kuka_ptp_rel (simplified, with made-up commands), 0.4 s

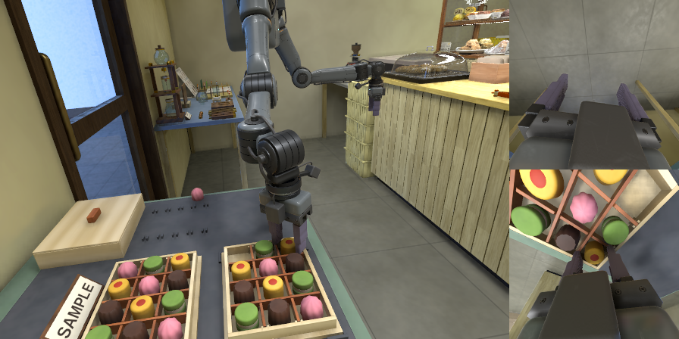R joints 5 35 84 50 -36 -88 71, 145 -793 971, 3 6 -100, -86 50 0, 48. L joints 19 2 4 78 1 -97 -5, 542 286 990, 0 0 -100, 0 -100 0, 94. Torso joints 651. Base. Camera 179 -1330 1369, -16 91 -39, 99 14 -8

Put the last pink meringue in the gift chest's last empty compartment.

R: PTP_REL {A1 1.42, A2 -3.55, A3 4.37, A4 8.87, A5 -2.89, A6 -6.79, A7 0.27}
L: PTP_REL {A1 -0.04, A2 0.05, A3 0.05, A4 0.08, A5 -0.02, A6 -0.05, A7 -0.04}
